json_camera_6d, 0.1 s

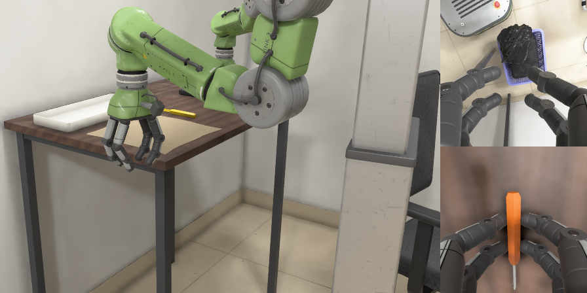R 10 -151 1757, -3 94 33, -82 -21 53, 12, tips 18 -13 146, 18 14 146, -18 14 147, -18 -14 146. L -172 26 1047, -3 95 32, -74 20 -64, 28, tips 18 22 147, 18 -22 147, -18 -22 147, -18 22 147. Base. Camera 441, 3 -95 -32
{"right": {"position": [0.010, -0.151, 1.757], "rotation": [-0.574, 0.253, -0.778, -0.818, -0.211, 0.535], "gripper": 0.012, "thumb": [0.018, -0.013, 0.146], "index": [0.018, 0.014, 0.146], "middle": [-0.018, 0.014, 0.147], "ring": [-0.018, -0.014, 0.146]}, "left": {"position": [-0.172, 0.026, 1.047], "rotation": [0.672, 0.257, -0.694, -0.740, 0.197, -0.644], "gripper": 0.028, "thumb": [0.018, 0.022, 0.147], "index": [0.018, -0.022, 0.147], "middle": [-0.018, -0.022, 0.147], "ring": [-0.018, 0.022, 0.147]}, "base": [0.000, 0.000, 0.000]}

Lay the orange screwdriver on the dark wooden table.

{"right": {"position": [0.010, -0.152, 1.756], "rotation": [-0.574, 0.251, -0.779, -0.818, -0.209, 0.536], "gripper": 0.000, "thumb": [0.018, -0.001, 0.141], "index": [0.018, -0.004, 0.138], "middle": [-0.018, -0.005, 0.138], "ring": [-0.018, 0.005, 0.138]}, "left": {"position": [-0.172, 0.026, 1.047], "rotation": [0.672, 0.258, -0.694, -0.740, 0.198, -0.643], "gripper": 0.028, "thumb": [0.018, 0.023, 0.147], "index": [0.018, -0.022, 0.146], "middle": [-0.018, -0.022, 0.146], "ring": [-0.018, 0.022, 0.146]}, "base": [0.000, 0.000, 0.000]}
